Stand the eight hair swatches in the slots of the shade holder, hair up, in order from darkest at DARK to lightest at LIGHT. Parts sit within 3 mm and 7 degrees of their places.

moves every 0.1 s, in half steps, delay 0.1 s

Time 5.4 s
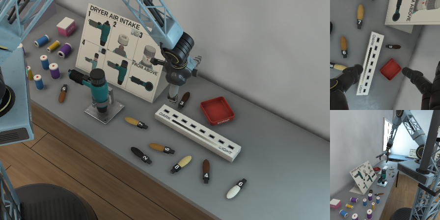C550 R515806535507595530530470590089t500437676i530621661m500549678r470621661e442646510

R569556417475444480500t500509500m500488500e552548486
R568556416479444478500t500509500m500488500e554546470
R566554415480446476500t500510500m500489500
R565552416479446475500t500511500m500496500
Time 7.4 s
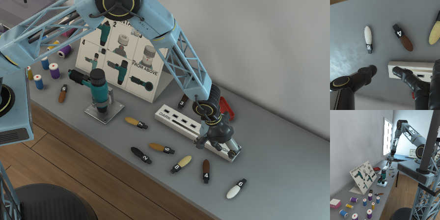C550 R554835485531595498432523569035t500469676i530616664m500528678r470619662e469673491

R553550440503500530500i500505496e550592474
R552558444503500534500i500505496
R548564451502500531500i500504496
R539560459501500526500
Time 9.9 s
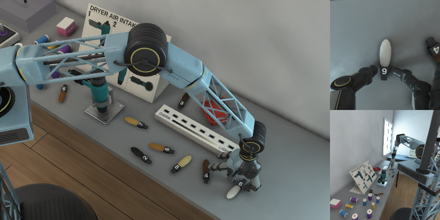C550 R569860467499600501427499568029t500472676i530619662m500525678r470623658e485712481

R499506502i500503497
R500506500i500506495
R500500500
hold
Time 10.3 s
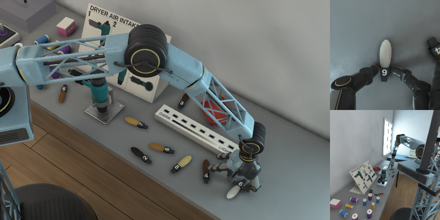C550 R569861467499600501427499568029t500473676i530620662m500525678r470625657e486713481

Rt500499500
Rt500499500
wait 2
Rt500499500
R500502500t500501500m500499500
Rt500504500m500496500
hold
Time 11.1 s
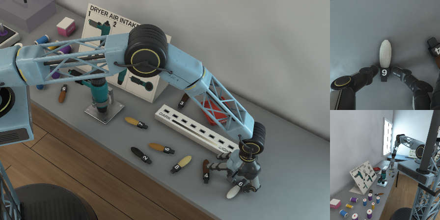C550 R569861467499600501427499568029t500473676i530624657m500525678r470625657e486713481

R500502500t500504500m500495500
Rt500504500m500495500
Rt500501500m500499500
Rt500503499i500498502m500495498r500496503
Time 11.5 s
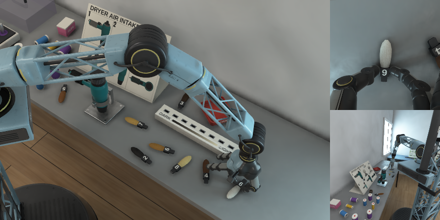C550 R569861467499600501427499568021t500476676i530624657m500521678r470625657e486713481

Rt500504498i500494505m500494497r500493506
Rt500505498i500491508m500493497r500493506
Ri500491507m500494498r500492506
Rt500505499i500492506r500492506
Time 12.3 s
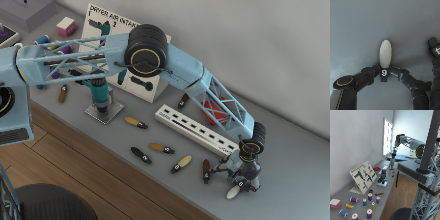C550 R569861467499600501427499568020t500477675i530610669m500520677r470609669e486713481

R500498500r500494504
R500492500
R500484500i500498501r500496502
R500476500500504500500r500499500
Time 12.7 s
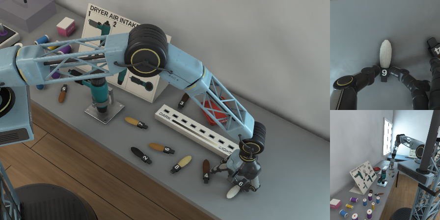C550 R569859467499600501427499568019t500477676i530606671m500520677r470602673e485712481

R498472499501512498500
R498466499502530494500i500498501r500499500
R497456498505552489500
R494452501510572485500
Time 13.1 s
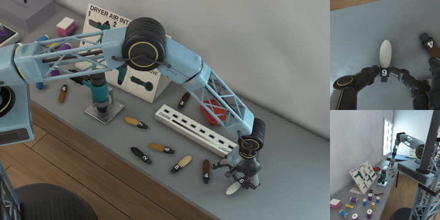C550 R569854467502600502438500578019t500477676i530604672m500520677r470601673e484707482

R492452504515584486500i500498501e479434509
R489458509518590488500e479440512
R485464514520592492500e480448510
R480472518525590496500i500498501e481456506
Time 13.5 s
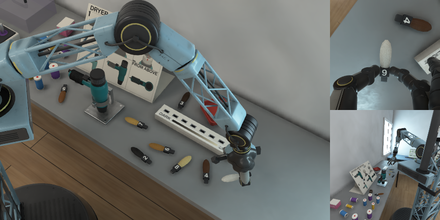C550 R567844469516598508501492600019t500477676i530602673m500520677r470600674e479692484

R479478519527590500500
R479484522528590503500
R478490524529588504500
R477496525531588505500e490478500
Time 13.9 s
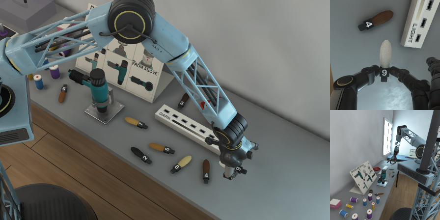C550 R563841473522597514553476581019t500477676i530601673m500520677r470600674e477687485

R474502526533588509500e493484500
R475506529535586513500e495488497
R476510527537584514500e497494490
R478518524537584517500e501502488
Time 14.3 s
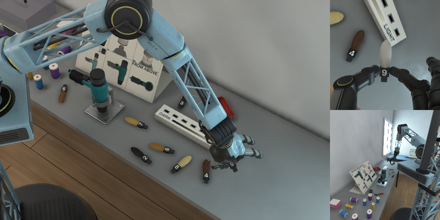C550 R558841478526594521591468528019t500477676i530601674m500520677r470600674e475683485

R481526523539584521500e506512485
R484534523538580522500e512522484
R489542519536572521500e516532484
R494542515529558518500e517534487
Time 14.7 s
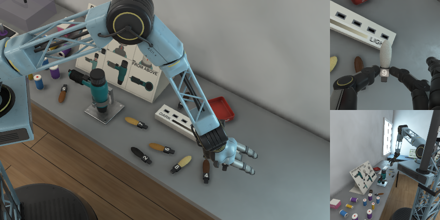C550 R554847483528591529592483465019t500477676i530601674m500520677r470600674e476685483

R499536509520540514500e513530492
R500522503510522507500e509522494
R499510502
R500502500
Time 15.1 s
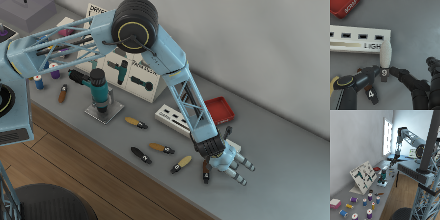C550 R554853485528590533581496441019t500477676i530601674m500520677r470600674e479691481

R500500500500500500500
hold
hold
R498510499501500498500
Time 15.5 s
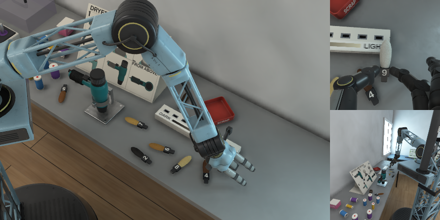C550 R554853485528590533581496441019t500477676i530601674m500520677r470600674e479691481

R498520499
R498524499
R499518502
R499514504
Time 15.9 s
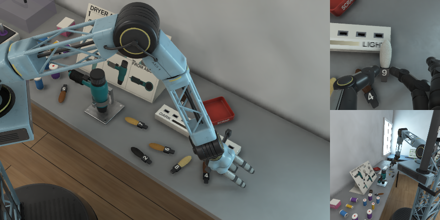C550 R554857485529590533581496441019t500477676i530601674m500520677r470600674e480694479

R502512504497502500500
R504506508487502508500
R506500512478500516500e496510598
R510500517470500521500e494520621
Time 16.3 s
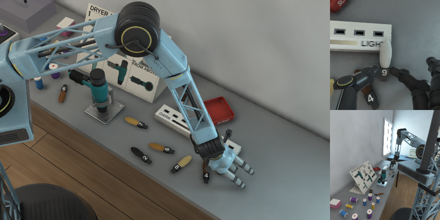C550 R554858485526592529580496441019t500477676i530601674m500520677r470600674e480695483

R511500515468502524500e491530626
R510498514466502523500e488538624
R510498517464500526500e485554620
R510500517460500528500e485572617
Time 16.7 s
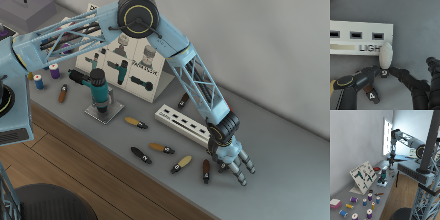C550 R556858488511599509581496441020t500477676i530601674m500520677r470600674e479700505

R512500518456500530500e487586604
R512500518452500532500e493598579
R513502517451500534500e502610546
R511502513453502531500e503612527
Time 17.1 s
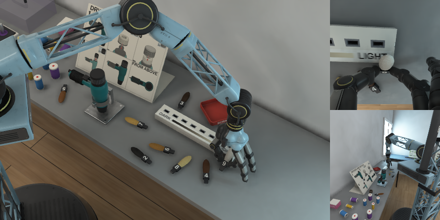C550 R557858490490598480581496442020t500477676i530601674m500520677r470600674e477716524

R507502510460502525500
R504500508474500516500
hold
R498494496
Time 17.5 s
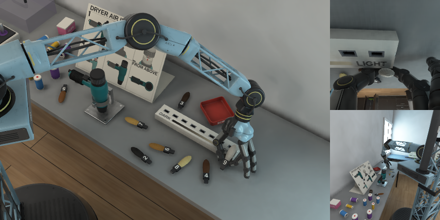C550 R559858492476588460581495442020t500477676i530601674m500520677r470600674e478735528

R494488491
R493484490501500498500
R491480489503500495500
R491476489512498487500
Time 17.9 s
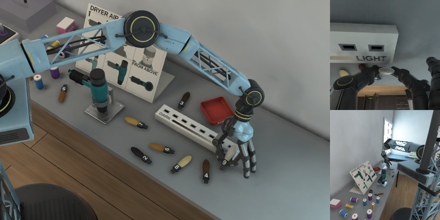C550 R557855490477589460581495442020t500477676i530601674m500520677r470600674e477731529

R492470487521496478500
R494466491530496468500e477376501
R496466495536496460500e473376496
R504464505540496457500e477382476
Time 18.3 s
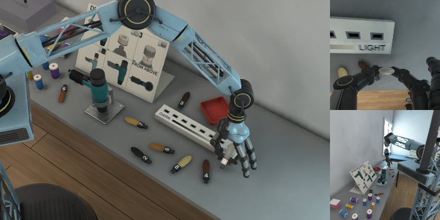C550 R557851488494596474582490443020t500477676i530601674m500520677r470600674e475715529

R511462513541498460500t500505498i500499500m500495499e488392445
R518462520542498466500e496402416
R518470530543496471500e506422396
R518476540543496474500e511438382
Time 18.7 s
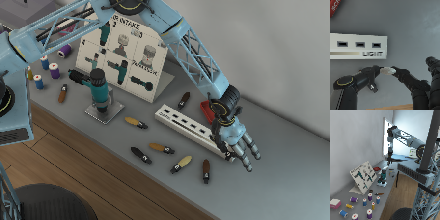C550 R559844492519598502580485441020t500477675i530600674m500521678r470600674e472693520

R517492544548496481500e521472382
R515506548554494487500e528504385
R513516541546494494500
R512516528531496495500
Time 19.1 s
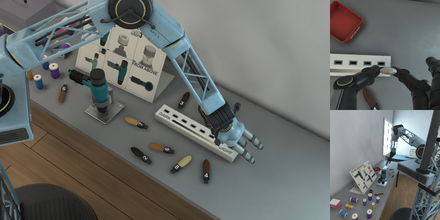C550 R562843503530589535581496441020t500478675i530600674m500521678r470600674e476688496

R506510516517498497500
hold
R502502501
Rt500504499m500493498
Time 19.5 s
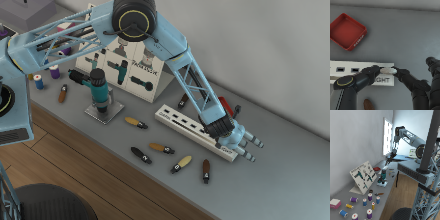C550 R563844505531586541581499441020t500478675i530600674m500521678r470600674e478690491

hold
R499500502498500499500t500506498i500501500m500489496r500501500
R496504499492504497500t500510497i500499500m500484494r500500501
R494506501488506496500t500511496i500497501m500483493r500498501
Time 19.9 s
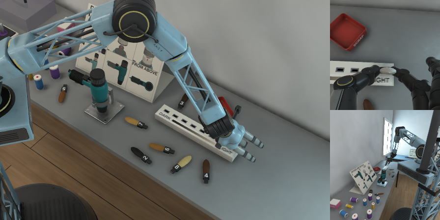C550 R563845505531586541581499441019t500478675i530601673m500520678r470600674e478690491

R493508500486506495500i500496502m500484494r500496502
R494510498488504496500i500497502r500498501
R497510498i500497502r500497501
R500510500
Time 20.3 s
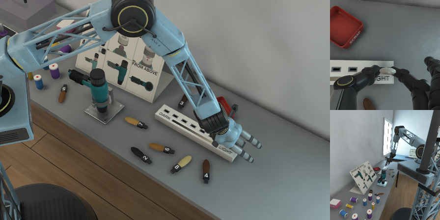C550 R562847505535588532579491439018t500478675i530596676m500520678r470598675e477689495

R500510500498500499500
R498510499
R498510499
R500512500
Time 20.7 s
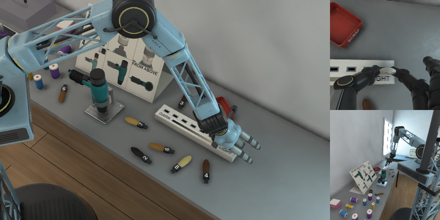C550 R562848505535588531579491439018t500478675i530595676m500520678r470595676e477690494

R500512500
R500510500
R500508500
hold
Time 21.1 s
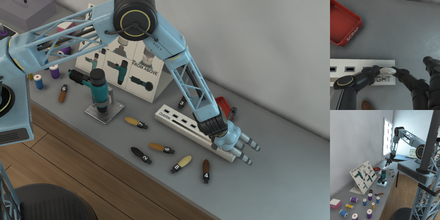C550 R562851505535588531579490439018t500478675i530595676m500520678r470595676e478692494

hold
hold
Rt500507498m500488496
Rt500502499m500496499
Rt500499500m500501500
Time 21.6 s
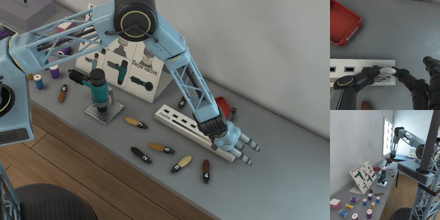C550 R562851505535588531579490439018t500478675i530595676m500520678r470595676e478692494

hold
Rt500499500m500501500
Rt500499500
Rt500499500m500501500
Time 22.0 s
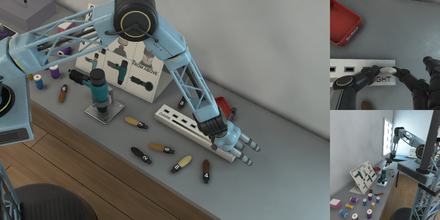C550 R562851505535588531579490439022t500476675i530595676m500522678r470595676e478692494

R501500498
R502500494
R498500489
R492498487
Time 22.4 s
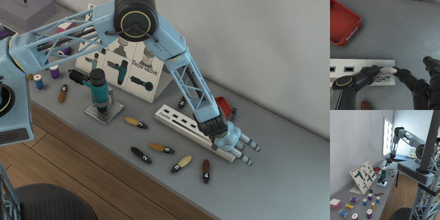C550 R562851504535588531579490439024t500476675i530595676m500523678r470595676e478692494

R490490486
R489484485t500499500m500501500
R492482487497492498500t500496500i500511494m500504500r500511494
R493482490490480493500t500495500i500517491m500505500r500519489e492484501
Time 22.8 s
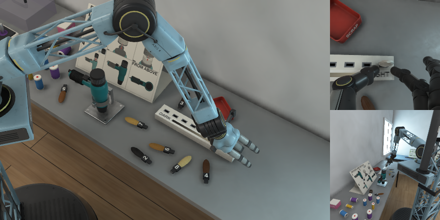C550 R561850501535588531578490439024t500475675i530595676m500523678r470595676e478690492

R490474486482460487500i500517490r500520488e489476502
R485466480474444481500i500516489r500518488e485468504
R481462474464436482500i500513490r500513491
R475470477456432486500i500511491r500509493
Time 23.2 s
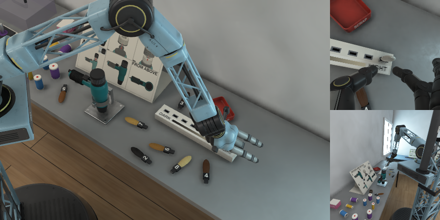C550 R559844498535589530590477462033t500471675i530613666m500528678r470615664e475685491

R472472485452430488500i500507494
R466478486451430489500
R463482486451428489500r500501499e474470543
R460486491453426493500e476472534
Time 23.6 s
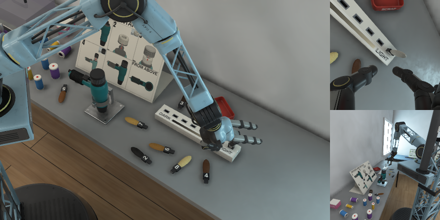C550 R552838493532593516590464524034t500470675i530624657m500528678r470624657e469676499

R455492490457424494500e480472515
R451496489461424496500e485472494
R445502490466422500500e488474479
R443506494469420502500e491478471
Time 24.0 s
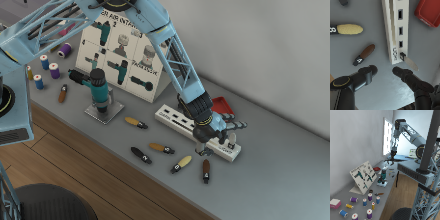C550 R544837491531595507566474570034t500470675i530624657m500528678r470624657e466671498

R439512493470420503500e494484471
R436518493474420506500e496490478
R434524492477420511500e501500496
R435528491481420516500e503508512
